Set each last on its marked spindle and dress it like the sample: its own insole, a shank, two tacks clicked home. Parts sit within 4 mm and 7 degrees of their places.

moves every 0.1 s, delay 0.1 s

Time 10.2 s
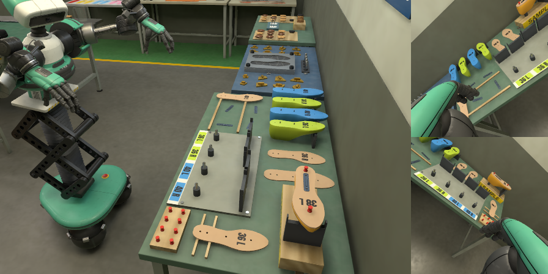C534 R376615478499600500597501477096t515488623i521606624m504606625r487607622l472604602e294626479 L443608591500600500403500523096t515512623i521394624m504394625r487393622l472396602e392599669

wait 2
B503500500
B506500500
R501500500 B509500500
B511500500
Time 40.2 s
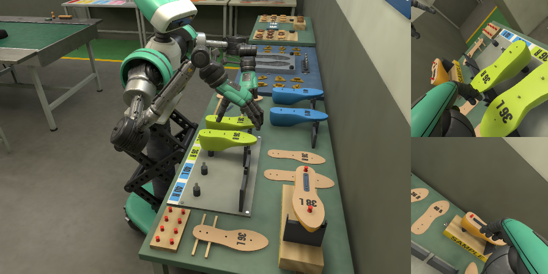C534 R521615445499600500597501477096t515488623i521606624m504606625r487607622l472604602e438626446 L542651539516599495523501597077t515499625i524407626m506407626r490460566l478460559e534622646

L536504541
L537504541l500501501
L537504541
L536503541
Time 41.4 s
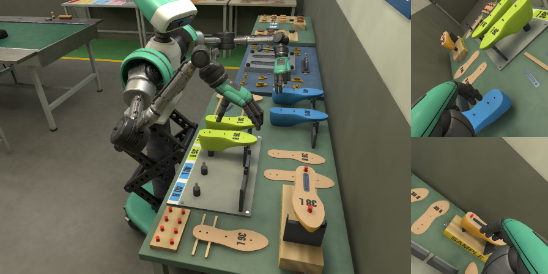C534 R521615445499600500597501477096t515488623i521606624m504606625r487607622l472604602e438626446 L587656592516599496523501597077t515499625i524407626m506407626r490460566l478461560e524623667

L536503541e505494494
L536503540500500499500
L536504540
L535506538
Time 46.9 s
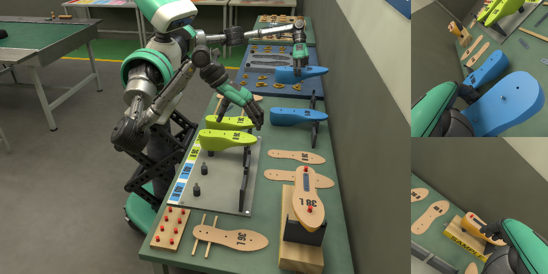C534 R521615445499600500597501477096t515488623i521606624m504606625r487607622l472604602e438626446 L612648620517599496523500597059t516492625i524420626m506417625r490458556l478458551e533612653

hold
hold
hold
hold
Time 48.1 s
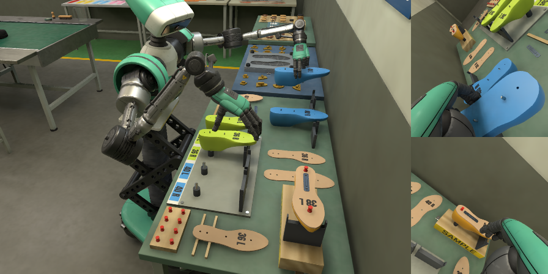C534 R517615430499600499597501477096t515488623i521606624m504606625r487607622l472604602e434626430 L608646605516599495523501597059t516493625i524420626m506417625r490458556l478458551e529612637

B499441500
B499441500
B499442499
B500445500
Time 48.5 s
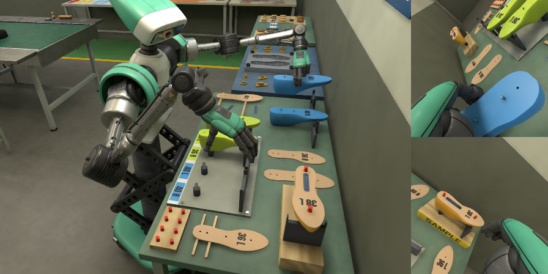C534 R511615406499600500597501477096t515488623i521606624m504606625r487607622l472604602e428626407 L603646580516599496523500597059t516493625i524420626m506417625r490458556l478458551e523612613

B500450500
B499457500
B499465499
B500474500
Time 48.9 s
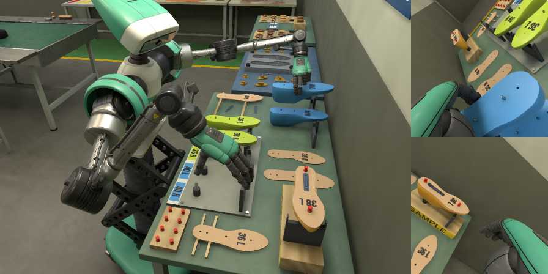C534 R505616383499600500597501477096t515488623i521606624m504606625r487607622l472604602e422626383 L597646557516599496523500597059t516493625i524420626m506417625r490458556l478458551e517612589

B500484500
hold
hold
Lt500470495i498516497m500515497r500499499
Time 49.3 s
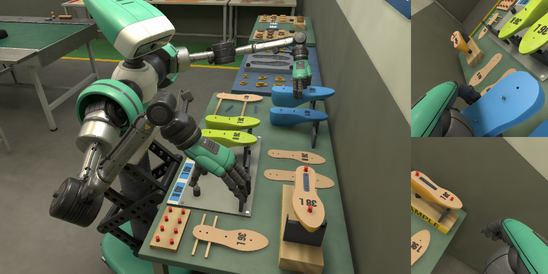C534 R504616377499600500597501477096t515488623i521606624m504606625r487607622l472604602e421626378 L596646551517599496524500597059t516492625i524420626m506417625r490458556l478458551e516612585

hold
hold
L498495498
L498488499
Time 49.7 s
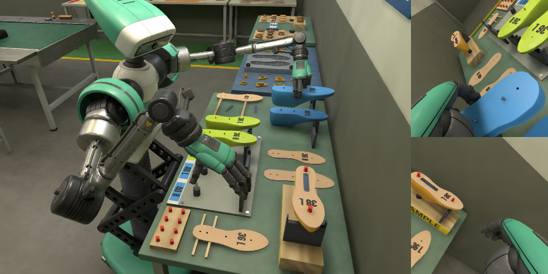C534 R504615378499600500597501477096t515488623i521606624m504606625r487607622l472604602e421626379 L596646553516599496523500597059t515493624i524420625m507417625r490457556l478458551e516612585

L496479499
L490472493
L483471486
L474479477
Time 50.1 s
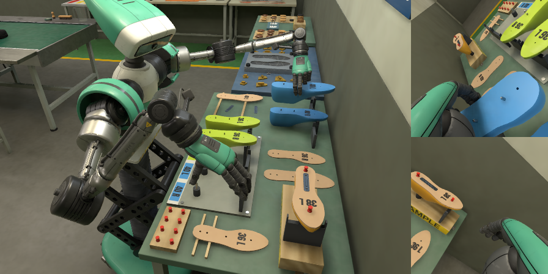C534 R504615378499600500597501477096t515488623i521606624m504606625r487607622l472604602e421626379 L594640551516599496523500597059t515493624i524420625m507417625r490457556l478458551e516610586

L466489471
L460497468
L458500466e486507523
L458501464
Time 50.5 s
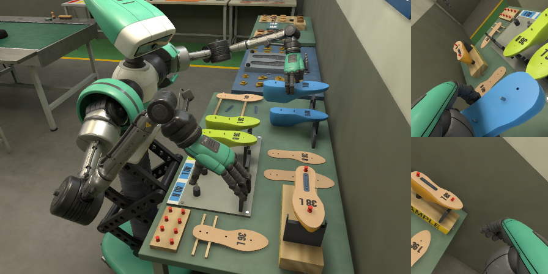C534 R504615378499600500597501477096t515488623i521606624m504606625r487607622l472604602e421626379 L582635540517598496523500597059t515493624i524420625m507417625r490457556l478458551e511614596

L458501464
L458501464500499500500
L458502464
L458502465
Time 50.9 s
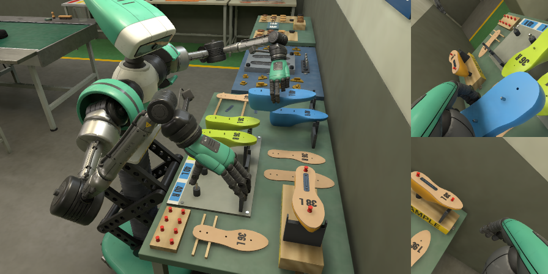C534 R504615378499600500597501477096t515488623i521606624m504606625r487607622l472604602e421626379 L564637525517598496523500597059t515493624i524420625m507417625r490457556l478458551e507616602

L458501465e500500500
L458501465e502499497
L458501464e504499495
L458501464
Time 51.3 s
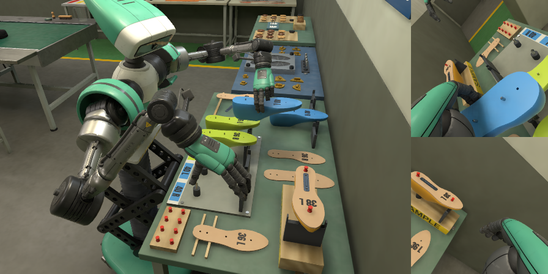C534 R504615378499600500597501477096t515488623i521606624m504606625r487607622l472604602e421626379 L547638510517598497523499597059t515493624i524420625m507417625r490457556l478458551e506616602

L459501465
L459501465
L459501465t502469496
L459503466
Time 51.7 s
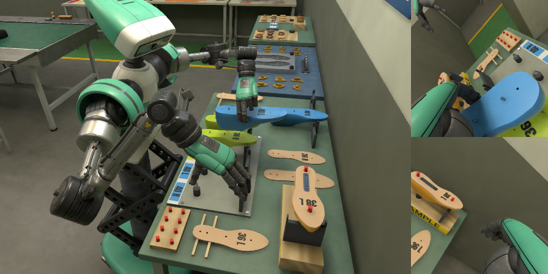C534 R504615378499600500597501477096t515488623i521606624m504606625r487607622l472604602e421626379 L528640493517599496523500597059t515493624i524420625m507417625r490457556l478458551e512617594

L461505467e512498475
L465511471e510500477
L471518476e508505480
L478528483e504512486
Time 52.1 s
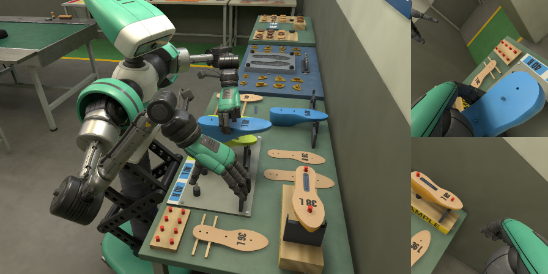C534 R504615378499600500597501477096t515488623i521606624m504606625r487607622l472604602e421626379 L513644479517599496523500597059t515493625i524420625m507418625r490457556l478458551e516618584

L486532489e501514491
L492528494e499513497
L496521498e499510500
L498510500500500499500
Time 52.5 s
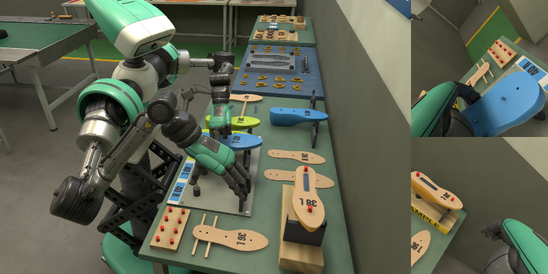C534 R504615378499600500597501477096t515488623i521606624m504606625r487607622l472604602e421626379 L507657475516599496523500597059t515493625i524420625m507418625r490457556l478458551e516623582

hold
hold
hold
L500498500
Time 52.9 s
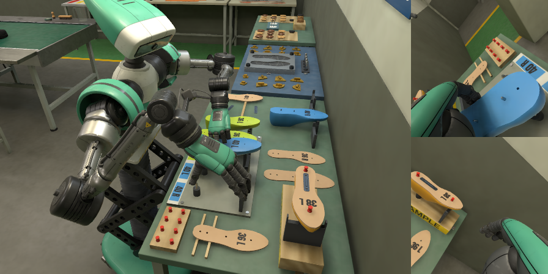C534 R504615378499600500597501477096t515488623i521606624m504606625r487607622l472604602e421626379 L507659475517598496523500597059t515493625i524420625m507418625r490457556l478458551e516624582

hold
L500500500500500501500
L500503501500500502500
L500507502
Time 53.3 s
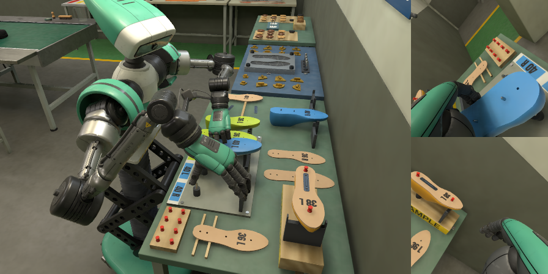C534 R504615378499600500597501477096t515488623i521606624m504606625r487607622l472604602e421626379 L507660475517599496523500597059t515493625i524420625m507418625r490457556l478458551e516624582

L499511501
L499512500
L499512500
L500512501
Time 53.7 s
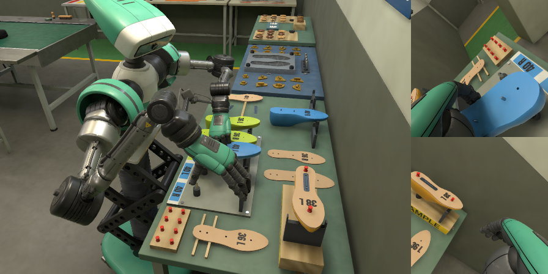C534 R504615378499600500597501477096t515488623i521606624m504606625r487607622l472604602e421626379 L507665475515599496523500597059t515493625i524420625m507418625r490457556l478458551e515626583

L499513501
L500509500
L499503500
hold
